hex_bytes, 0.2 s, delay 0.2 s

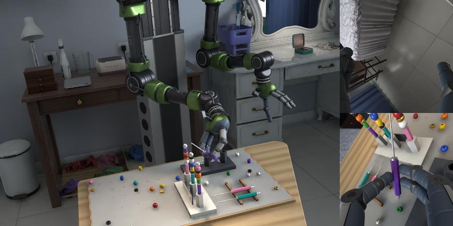R 86 569 1046, -31 59 -75, -68 41 61, 7, tips 0 -13 145, 12 11 147, -12 11 147. L 420 602 1430, 38 76 -53, -40 65 64, 126, tips 0 75 145, 12 -74 147, -12 -74 147. Base. Camera 670, -3 37 93, 100 9 0

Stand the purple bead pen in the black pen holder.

8AB92076C93D9CF602FFF800800800800800800800800800800800800800800800000800800800800800800800800800800800800
